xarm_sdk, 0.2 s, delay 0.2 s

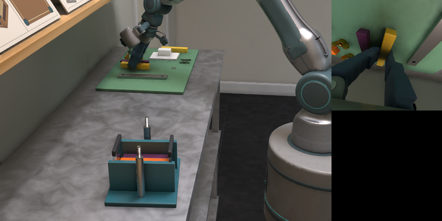R 722 -100 36, 42 6 -91, -16 99 0, 19. Base. Camera -118 1296 574, 41 -81 -41, -90 -44 -2
arm.set_servo_cartesian([721.8, -99.8, 36.2, -179.7, 24.9, -170.9])
arm.set_gripper_position(176)
base.move(0.0, 0.0, 0.0)

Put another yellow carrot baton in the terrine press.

arm.set_servo_cartesian([716.1, -91.1, 78.0, -179.6, 25.0, -170.9])
arm.set_gripper_position(93)
